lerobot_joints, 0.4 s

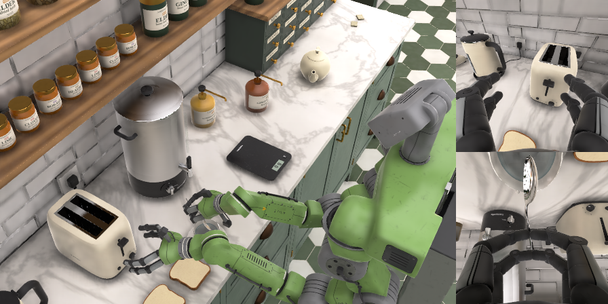R joints -40 8 33 74 123 88 101, 625 90 162, 78 -1 -63, 1 100 -1, 0, tips 18 -9 132, 18 5 129, -18 5 129, -18 -5 130. L joints 11 -36 74 71 155 47 -89, 632 342 226, 88 32 -34, 34 -94 0, 105, tips 18 61 147, 18 -61 147, -18 -61 147, -18 61 147. Torso joints 808. Camera -60 934 1526, 38 -59 -72, -84 -54 0
{"right_j1.pos": -39.6, "right_j2.pos": 7.8, "right_j3.pos": 33.4, "right_j4.pos": 73.9, "right_j5.pos": 122.6, "right_j6.pos": 88.5, "right_j7.pos": 101.0, "right_grip.pos": 0, "right_thumb_x.pos": 17.9, "right_thumb_y.pos": -9.3, "right_thumb_z.pos": 131.9, "right_index_x.pos": 18.4, "right_index_y.pos": 4.8, "right_index_z.pos": 129.3, "right_middle_x.pos": -18.4, "right_middle_y.pos": 5.1, "right_middle_z.pos": 129.4, "right_ring_x.pos": -18.4, "right_ring_y.pos": -5.1, "right_ring_z.pos": 129.7, "left_j1.pos": 11.0, "left_j2.pos": -35.8, "left_j3.pos": 74.1, "left_j4.pos": 70.8, "left_j5.pos": 155.0, "left_j6.pos": 46.6, "left_j7.pos": -89.2, "left_grip.pos": 84, "left_thumb_x.pos": 18.5, "left_thumb_y.pos": 60.7, "left_thumb_z.pos": 146.6, "left_index_x.pos": 18.4, "left_index_y.pos": -60.8, "left_index_z.pos": 147.0, "left_middle_x.pos": -18.4, "left_middle_y.pos": -60.7, "left_middle_z.pos": 146.8, "left_ring_x.pos": -18.4, "left_ring_y.pos": 60.8, "left_ring_z.pos": 146.8, "t1.pos": 807.6}

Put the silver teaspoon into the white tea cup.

{"right_j1.pos": -40.2, "right_j2.pos": 7.5, "right_j3.pos": 27.9, "right_j4.pos": 72.1, "right_j5.pos": 123.9, "right_j6.pos": 79.7, "right_j7.pos": 109.4, "right_grip.pos": 0, "right_thumb_x.pos": 18.5, "right_thumb_y.pos": 2.6, "right_thumb_z.pos": 121.0, "right_index_x.pos": 18.4, "right_index_y.pos": -6.4, "right_index_z.pos": 124.2, "right_middle_x.pos": -18.4, "right_middle_y.pos": -8.9, "right_middle_z.pos": 120.4, "right_ring_x.pos": -18.4, "right_ring_y.pos": 8.9, "right_ring_z.pos": 120.7, "left_j1.pos": 11.0, "left_j2.pos": -35.8, "left_j3.pos": 74.1, "left_j4.pos": 70.8, "left_j5.pos": 155.2, "left_j6.pos": 46.5, "left_j7.pos": -89.3, "left_grip.pos": 84, "left_thumb_x.pos": 18.5, "left_thumb_y.pos": 59.9, "left_thumb_z.pos": 147.3, "left_index_x.pos": 18.4, "left_index_y.pos": -60.5, "left_index_z.pos": 146.9, "left_middle_x.pos": -18.4, "left_middle_y.pos": -61.0, "left_middle_z.pos": 146.8, "left_ring_x.pos": -18.4, "left_ring_y.pos": 61.1, "left_ring_z.pos": 146.8, "t1.pos": 807.6}
